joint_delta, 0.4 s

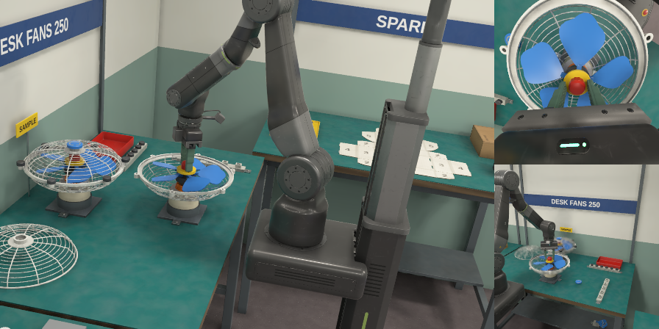R joints 17 28 106 0 45 133, 407 -175 162, 0 0 -100, -50 87 0, 40. Torso joints 491. Base. Camera 60 1419 865, 10 -92 -39, -98 -15 12

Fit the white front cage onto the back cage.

R477463474501564514500 B500500500
